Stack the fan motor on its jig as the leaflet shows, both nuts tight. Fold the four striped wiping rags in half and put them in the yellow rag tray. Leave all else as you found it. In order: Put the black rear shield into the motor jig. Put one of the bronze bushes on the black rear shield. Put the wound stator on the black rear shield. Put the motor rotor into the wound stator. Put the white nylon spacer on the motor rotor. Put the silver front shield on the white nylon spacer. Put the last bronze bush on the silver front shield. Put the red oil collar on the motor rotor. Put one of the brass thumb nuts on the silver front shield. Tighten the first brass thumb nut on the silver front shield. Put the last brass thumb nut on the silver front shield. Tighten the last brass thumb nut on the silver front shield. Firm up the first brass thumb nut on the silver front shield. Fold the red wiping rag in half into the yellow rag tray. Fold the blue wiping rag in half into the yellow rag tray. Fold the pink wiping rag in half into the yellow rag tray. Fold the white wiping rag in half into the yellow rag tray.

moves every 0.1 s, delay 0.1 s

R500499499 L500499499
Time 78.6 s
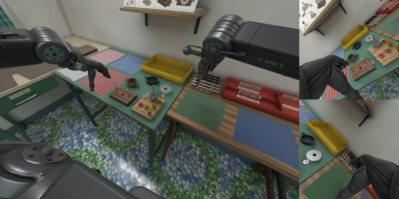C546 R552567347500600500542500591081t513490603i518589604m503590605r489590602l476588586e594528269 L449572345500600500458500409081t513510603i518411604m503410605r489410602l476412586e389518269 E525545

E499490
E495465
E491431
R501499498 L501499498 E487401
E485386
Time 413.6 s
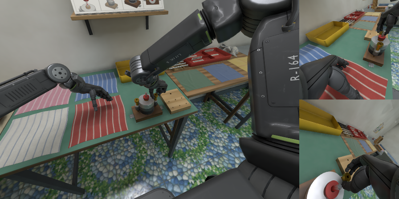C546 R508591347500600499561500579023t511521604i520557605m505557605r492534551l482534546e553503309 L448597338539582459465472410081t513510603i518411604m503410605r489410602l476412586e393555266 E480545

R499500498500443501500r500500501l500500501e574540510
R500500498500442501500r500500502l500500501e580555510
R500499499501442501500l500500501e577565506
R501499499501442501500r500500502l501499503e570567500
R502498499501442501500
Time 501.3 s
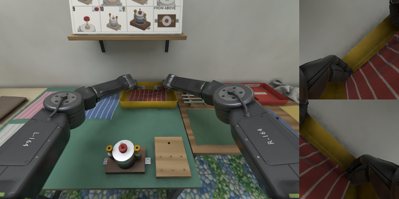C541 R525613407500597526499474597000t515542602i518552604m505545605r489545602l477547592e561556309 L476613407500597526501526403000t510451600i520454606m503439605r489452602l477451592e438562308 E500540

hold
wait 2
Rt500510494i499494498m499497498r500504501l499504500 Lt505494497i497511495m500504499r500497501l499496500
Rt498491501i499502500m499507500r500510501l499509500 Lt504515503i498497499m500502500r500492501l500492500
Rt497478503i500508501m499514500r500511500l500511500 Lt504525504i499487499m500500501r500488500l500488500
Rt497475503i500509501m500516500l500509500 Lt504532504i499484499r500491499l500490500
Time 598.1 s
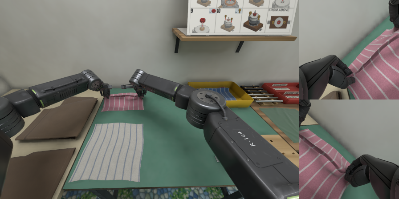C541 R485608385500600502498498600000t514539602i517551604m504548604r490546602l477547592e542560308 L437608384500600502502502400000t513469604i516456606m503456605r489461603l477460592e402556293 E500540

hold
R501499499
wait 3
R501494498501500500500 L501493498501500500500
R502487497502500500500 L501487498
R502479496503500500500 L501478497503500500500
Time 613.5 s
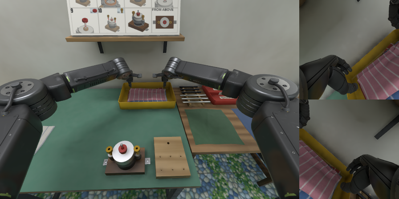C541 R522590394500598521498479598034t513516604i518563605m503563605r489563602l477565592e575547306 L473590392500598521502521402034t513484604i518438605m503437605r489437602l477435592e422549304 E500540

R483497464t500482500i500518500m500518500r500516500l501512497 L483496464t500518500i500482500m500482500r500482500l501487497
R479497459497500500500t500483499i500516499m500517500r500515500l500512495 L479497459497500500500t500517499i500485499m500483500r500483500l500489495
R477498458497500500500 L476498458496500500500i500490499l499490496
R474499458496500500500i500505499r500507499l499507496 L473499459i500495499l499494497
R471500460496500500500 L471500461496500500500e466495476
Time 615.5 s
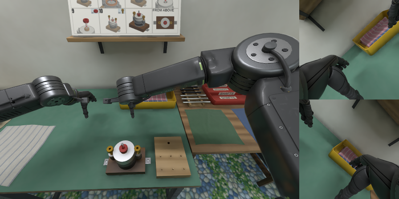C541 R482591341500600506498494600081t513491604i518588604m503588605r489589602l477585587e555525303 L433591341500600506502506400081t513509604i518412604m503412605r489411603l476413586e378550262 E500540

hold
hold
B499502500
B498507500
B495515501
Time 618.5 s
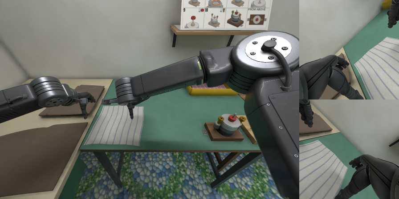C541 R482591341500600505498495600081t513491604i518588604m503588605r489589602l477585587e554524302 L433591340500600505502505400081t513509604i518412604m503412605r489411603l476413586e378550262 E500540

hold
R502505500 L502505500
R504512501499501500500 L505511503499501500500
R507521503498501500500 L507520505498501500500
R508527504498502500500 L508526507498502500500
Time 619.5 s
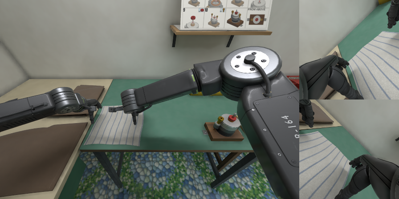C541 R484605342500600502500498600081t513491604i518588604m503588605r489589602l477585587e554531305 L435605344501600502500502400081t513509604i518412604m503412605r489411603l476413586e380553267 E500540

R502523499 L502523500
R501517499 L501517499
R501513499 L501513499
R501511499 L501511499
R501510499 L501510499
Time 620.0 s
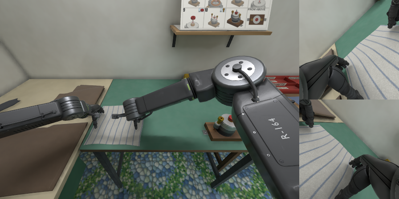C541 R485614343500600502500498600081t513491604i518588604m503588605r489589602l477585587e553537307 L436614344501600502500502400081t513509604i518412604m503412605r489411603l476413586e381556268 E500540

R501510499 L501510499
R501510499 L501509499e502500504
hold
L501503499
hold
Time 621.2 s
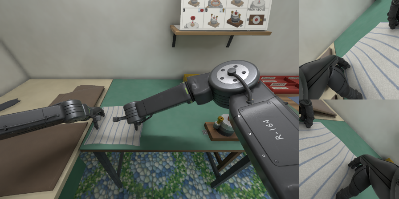C541 R485617343500600502500498600068t513499604i518578606m503580605r489579602l477575591e552539308 L436617344501600502500502400068t512502604i518424605m503419605r489420602l477420590e381557269 E500540

Rt500506500i500499500m500498500r500495500l500499500 Lt500497500m500503500r500505500
Rt501513500i500497500m500497500r500495500l500499500 Lt501491500i500505500m500501500r500507500l500507501
Rt501515500i500496500m500497500r500494500l500498500 Lt501487500i500508500m500501500l500505500
Lt501485500i500508500m500502500
Rt501513500m500497500r500497500l500498500 Li500505500r500503500
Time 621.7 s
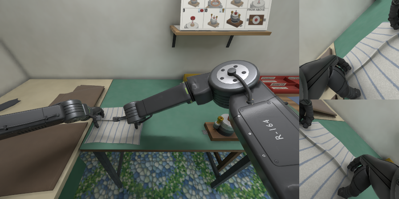C541 R485617343500600502500498600053t512506604i518570606m503572605r489569602l477570592e552539308 L436617344501600502500502400054t512496604i518433605m503426605r489432602l477431592e381557270 E500540

Rt501512499i500497500m500496500r500497500l500497500 Lt501487500i500504500m500504500r500503500l500502500
Ri500497500r500496500l500497500 L500502501500500501500t501488499i500504499m500504500r500504500l500503500
Rt500509499i500498500l500497500 Lt501491500i500502500l500503500
Rm500497500r500496500l500496500 Lt501493499r500503500l500503500
Rt500505500r500497500 L500502500500500500500m500502500r500503500l500503500
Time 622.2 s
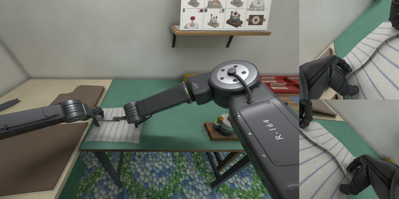C541 R485617343500600501500499600041t513513604i518565605m503567605r489564602l477566592e552539308 L436617345500600501500501400042t512489604i518440605m503430605r489437602l477435592e381557270 E500540

Rt500504500r500497500l500497500 Lt500495500
Lt500496500
Rt500504500 Lr500501500l500501500
Rt500508500i500498500m500499500 Lt500492500i500502500m500503500
Rt501513498i500495499m500497499 Lt501488499i500504500m500504500
Rr500499500l500499500 Lt501487498i500504499
Rt501513498i500496500m500497500r500498500l500498500 Lt501487498i500504499m500504499r500502500l500502500
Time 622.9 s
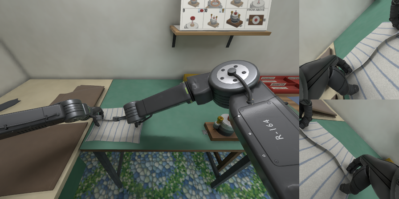C541 R485617343500600501500499600037t512513605i518563605m503564605r489560602l477562592e552539308 L436617344500600501500501400039t513488605i518441605m503432605r489440602l477438592e381557270 E500540

Rt501510499i500497500m500497500r500497500l500497500 Lt501488498i500504499m500504499r500503500l500503500
Ri500497500 Lm500504500r500503500l500503500
Rt500508499i500497500m500497500r500497500l500497500 Li500503500
Rt500508499i500497500m500497500r500497500l500497500 Lt500495499i500502500m500504500r500503500l500503500
Rt501508498i500497500m500497500r500497500l500497500 Li500502500
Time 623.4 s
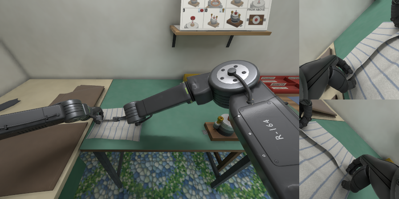C541 R485617343500600502500498600023t513522604i518557605m503559605r489557602l477559592e552539308 L436617345500600502499502400020t514474603i518447604m503436605r489443602l477441592e381557270 E500540

Rt501509498i500497499m500497499r500497500l500497500 Lt500497500i500503500m500504500r500503500l500503500
Ri500497499m500497499l500497500 Lm500505500
Rt500505499r500498500 Lt499503502i500501501m500504501r500505500l500505500
Ri500498500m500498500 Lt499502502i500502501m500499501r500505500l500505500
Ri500497500l500499500 Lt499501502i500502501r500505500l500505500
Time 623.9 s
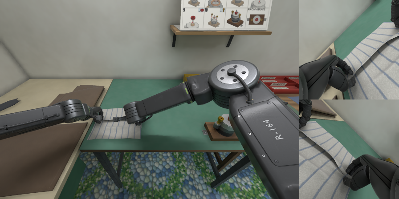C541 R485618343500600502500498600011t514531602i518555604m503556604r489553602l476554592e552539308 L436617344500600502499502400017t513473603i518449605m503437605r489448602l476446592e381557269 E500540

Rr500499500 Lt499498501i500504500r500505500l500505500
Rt500502500m500498501r500498500l500499500 Lt499497501i500506500r500505500l500505500
Ri500497499m500498500l500499500 Lt499496500i500507499r500505500l501505500
Ri500496500r500498500l500498500 Lt499494500i500506500r500506500l501505500
Rt500502500i500497500m500498500r500498500 Lt499493500i500502499r500506500l500505500
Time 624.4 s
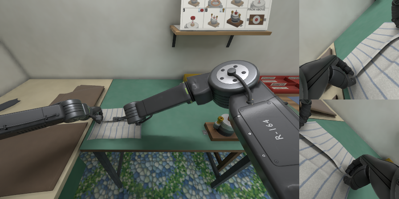C541 R485617343500600502500498600008t514533602i518553604m504554605r489551602l476553592e552539308 L436617344500600502500502400015t513471605i518452606m503437606r489456602l477454592e381557269 E500540

Rm500498500 Lt500493499i500501499r500505500l500505500
Rt500502499i500497499m500498500r500498500l501498500 Li500506498m500502499r500496500l500501500
Rt500503499i500496499m500497499r500498500 Lt500489496i500509497m500505499r500495500l500496500
Rl500498500 Lt501485495i499509497m500506499
Ll500496500
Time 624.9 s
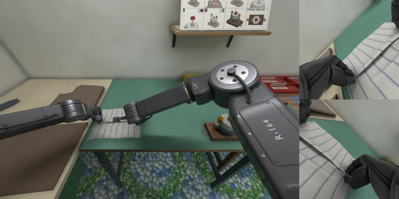C541 R485618343500600502500498600005t514534602i518551604m504552604r489549602l477550592e552539308 L436617344500600501500501400008t513469606i518458605m503439605r489456602l477456592e381557270 E500540

Rm500498500
Rt500505499i499495499m500498500r500499500 Lt501482493i499510496
Rt501512496i499492498m500496499 Lt502476490i499513494m500503499r500501500
Rt501513495i499491497m500495498 Lt503475489i499514494
Rt501513494i500490497r500498500l500498500 L500502500
Rm500494498
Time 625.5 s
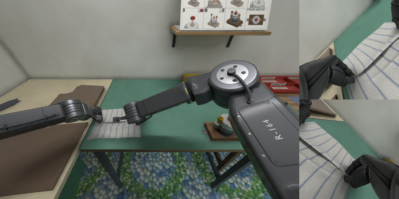C541 R485617343500600502500498600003t514536602i517551605m503551605r489548602l476549592e552539308 L436617344501600501499501400004t512467605i517457606m503444604r489456603l477454592e381557270 E500540

hold
hold
Rt501512495i499490496r500499500
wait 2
R501499499 L499501500
R501498499l501499500 L499499500
R501495499 L499497500
R501493499i500489497m501494498 L500494499
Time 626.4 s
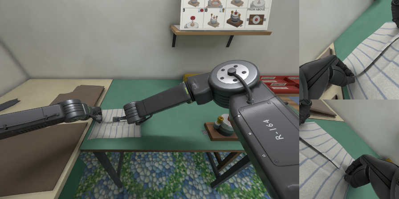C541 R485617343500600502500498600000t514537602i517550605m503551605r489546603l477547592e552539308 L436617344501600501499501400003t512467605i516457606m503445604r489456603l477454592e381557269 E500540

R501491499r500499500 L501492499
R501491499 L501490498
R501491499t501512494i499489496m500495498r500499500l500499500 L501490499
R501491499t500513494r500499500 L501490499
R500491499 L501490499
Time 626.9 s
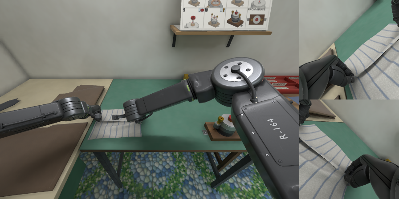C541 R485614343500600502500498600000t514537602i517549605m503549604r489545603l477546592e553537307 L436614344500600501500501400003t511466605i516456606m503445604r489456603l477454592e381556269 E500540

R500490499 L501490499
R501490499t501513494 L501491499
R501490499 L501491499
R501491499 L501491499
R501491499 L501490499
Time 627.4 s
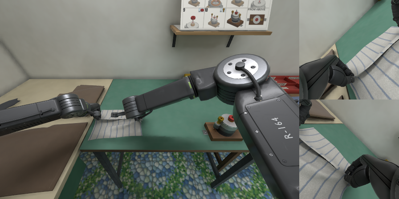C541 R485611343500600502500498600000t514537602i517549605m503548604r489544603l477546592e553535307 L436611344500600501500501400003t511466605i516456606m503445604r489456603l477454592e381555268 E500540

R501492500 L501492499
R501494500 L501493499
R501496499
hold
hold
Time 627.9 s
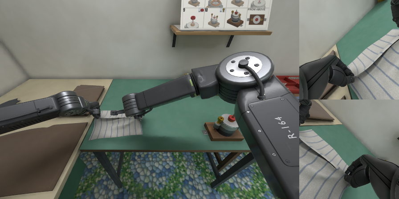C541 R485608343500600502500498600000t514537602i517549605m503548604r489544603l477546592e554534306 L436608344500600501500501400003t511466605i516456606m503445604r489456603l477454592e381554268 E500540

R501499499
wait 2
R501494499 L501494499
R501487499 L501488499501500500500
R501479499501500500500 L501479499
R501473499 L501472499502500500500
R501469499502501500500 L501468499
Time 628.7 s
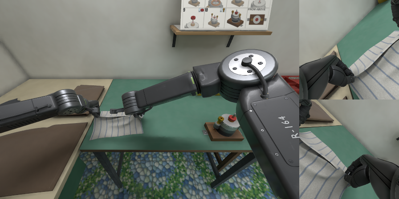C541 R485605343500600502500498600000t514537602i517549605m503548604r489544603l477546592e554532306 L436606344500600502500502400003t511466605i516456606m503445604r489456603l477454592e381553268 E500540

R501466499 L500467499502500500500
R501466499502500500500 L501466499502500500500
R502466500503500500500 L502466500503500500500
R503466501504500500500 L503466501504500500500e501489500
R504466503504500500500 L504466502504500500500e502487501
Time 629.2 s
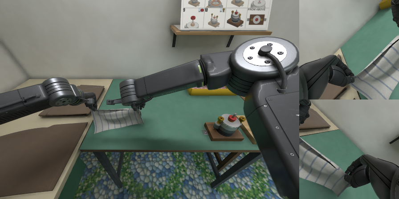C541 R485593343500600505500495600000t514537602i517549605m503548604r489544603l477546592e556526303 L436593344501600505500505400003t511466605i516456606m503445604r489456603l477454592e380550266 E500540

R506467504505500500500 L506467504505500501500
R508468506505500500500 L508468505505500501500
R512471509505500500500e510486492 L512471508505500500500
R516475512505500500500 L516474511505500500500
R521481515505500500500 L521480514505500500500
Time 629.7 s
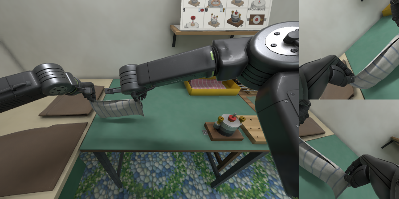C541 R487581345500599511501489599000t514537602i517549605m503548604r489544603l477546592e559520300 L438581346500599511500511401003t511466605i516456606m503445604r489456603l477454592e381546268 E500540

R525487516e517492493 L524486515
R527492517503500500500e519495494 L527491516503500500500
R528494518e519497495 L528495517
R528497518502500500500 L528497517502500500500
R529497518502500500500 L528497517502500500500
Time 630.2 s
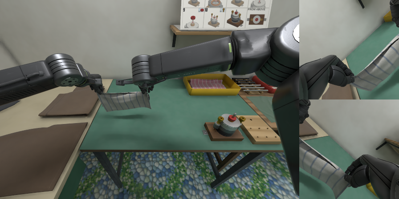C541 R495576352500599515500485599000t514537602i517549605m503548604r489544603l477546592e565517298 L447576353500599515500515401003t511466605i516456606m503445604r489456603l477454592e387543276 E500540

R529498518 L529497517
R529498517502500500500 L529497517502500500500
R529497517 L529498517502500500500
R528498517502500500500 L528498517502500500500
R529498518 L528498517502500500500
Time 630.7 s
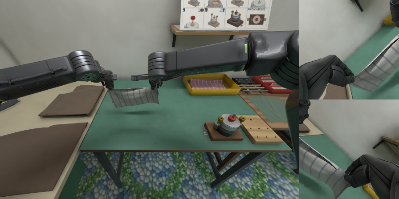C541 R506575359500598517500483598000t514537602i517549605m503548605r489544603l477546592e573518297 L457575360500599517500517401003t511466605i516456606m503445604r489456603l477454592e395541285 E500540

R529498518502500500500 L528497517502500500500e525495520
R529498518 L529497517502500500500e526495519
R528497518502500500500 L529497517503500500500e527496519
R528497518 L528498517t504477490e527498518
R527497517502500500500 L527498517
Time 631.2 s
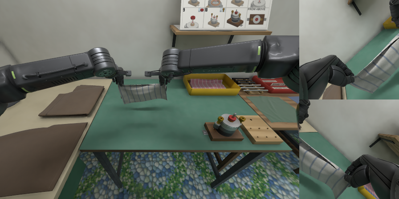C541 R517574366500598519500481598000t514537602i517549605m503548605r489544603l477546592e580520295 L468574367500598519500519402003t511466605i516456606m503445604r489456603l477454592e404539293 E500540

R524498514 L523498514502500500500
R519499511 L518498511l500501500
R512499507 L512498506
hold
hold
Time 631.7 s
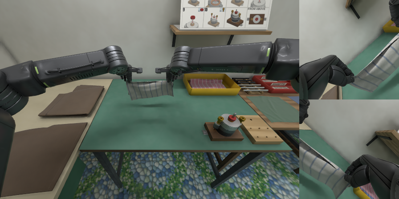C541 R525574372500598521500479598000t514537602i517549605m503548605r489544603l477546592e585522294 L476574372500598520500520402002t511466605i516456606m503445604r489456603l477454592e412539298 E500540

hold
hold
hold
hold
hold
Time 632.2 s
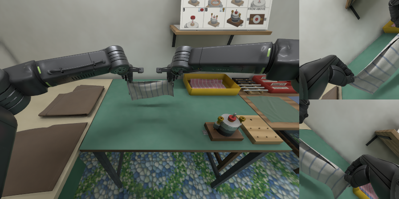C541 R526574373500598521500479598000t514537602i517549605m503548605r489544603l477546592e585523294 L477574373500598521500521402002t511466605i516456606m503445604r489456603l477455592e413539298 E500540

hold
hold
hold
hold
R500497499 L500496499
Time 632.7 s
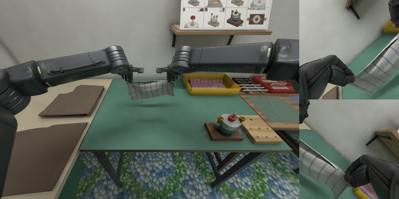C541 R525574373500598521500479598000t514537602i517549605m503548605r489544603l477546592e585523294 L477574373500598521500521402002t511466605i516456606m503445604r489456603l477455592e413539298 E500540

R500495499 L500492499
R500493499 L500486499
R500492498 L500483499
R500492498 L500483499
R500493499 L500486499
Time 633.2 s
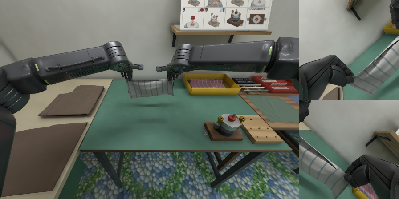C541 R525572373500598521500479598000t514537602i517549605m503548605r489544603l477546592e585522294 L477570373500598521500521402002t511466605i516456606m503445604r489456603l477455592e413538298 E500540

R500495499 L500491499
hold
hold
hold
hold
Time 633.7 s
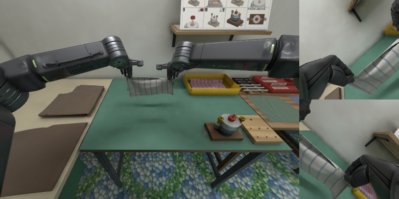C541 R525571373500598521500479598000t514537602i517549605m503548605r489544603l477546592e585521294 L477567373500598521500521402002t511466605i516456606m503445604r489456603l477455592e414536298 E500540

hold
B502495500
B504487500
B506477500
B509469500
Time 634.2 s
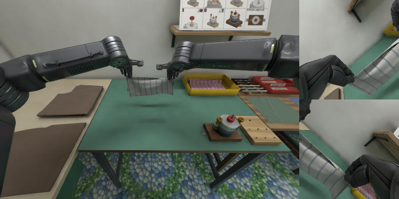C541 R526570373501598521500479598000t514537602i517549605m503548605r489544603l477546592e585521294 L477567373501598521500521402002t511466605i516456606m503445604r489456603l477455592e414536298 E500540

B512461500
B514454500
B515447500
B517441500
B519437500
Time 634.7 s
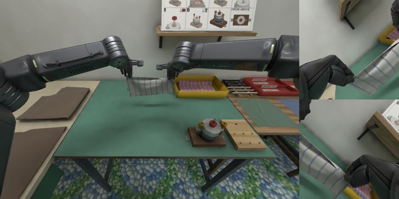C541 R526571373500598521500479598000t514537602i517549605m503548605r489544603l477546592e582521293 L477567373500598521500521402002t511466605i516456606m503445604r489456603l477455592e411536297 E500540

B520434500
B520431500
B520430500
B520431500
B520433500
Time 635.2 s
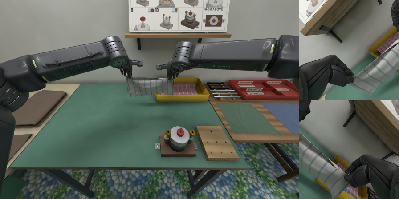C541 R525571373500598521500479598000t514537602i517549605m503548605r489544603l477546592e581521292 L477567373500598521500521402002t511466605i516456606m503445604r489456603l477455592e410536297 E500540

B519435500
L499499499 B518439500
B517444500
B515450500
B512457500
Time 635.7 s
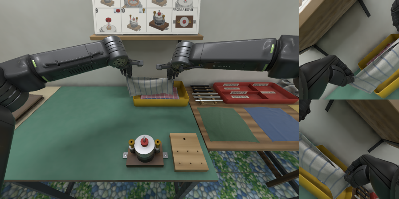C541 R525571373500598521500479598000t514537602i517549605m503548605r489544603l477546592e581521293 L477567373500598521500521402002t511466605i516456606m503445604r489456603l477455592e410536297 E500540

B510465500
B508473500
B505482500
B503491500
hold
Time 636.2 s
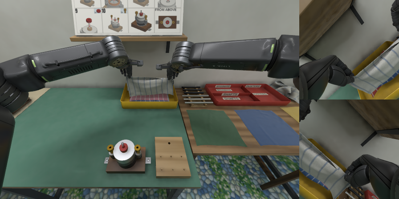C541 R525571373500598521500479598000t514537602i517549605m503548605r489544603l477546592e583521293 L477567373500598521500521402002t511466605i516456606m503445604r489456603l477455592e412536297 E500540

hold
hold
hold
hold
hold
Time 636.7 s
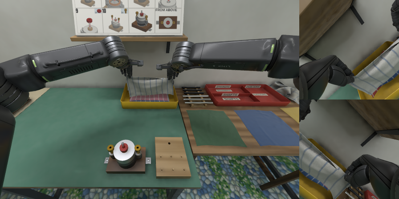C541 R525571373500598521500479598000t514537602i517549605m503548605r489544603l477546592e585521294 L477567373500598521500521402002t511466605i516456606m503445604r489456603l477455592e414536298 E500540

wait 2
R500503500 L499504501
R500508502 L499509503
R499515505 L499516506
R499520507 L498522508
R499523508m501495498 L498525508
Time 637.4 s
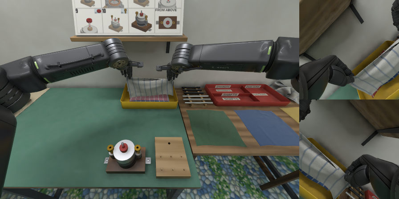C541 R525573374500598521500479598000t514537602i517549605m503548605r489544603l477546592e584522294 L477569374500598521500521402002t511466605i516456606m503445604r489456603l477455592e414537298 E500540

R499525508 L498527507
R499525506 L499528506
R499526505 L500528506
R500526505 L500527509501500500500
R500525507501500500500 L500525513e507511505
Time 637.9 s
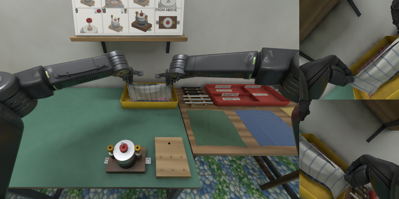C541 R525582377500598521500479598000t514537602i517549605m504548605r489544603l477546592e583527297 L476580377500598521500521402002t511466605i516456606m503445604r489456603l477455592e414543300 E500540

R500524510 L500523516
R500522513 L500522518502500500500
R500521515502500500500 L500521519
R501520517 L500521519502500500500
R500519517502500500500 L500520520502500500500
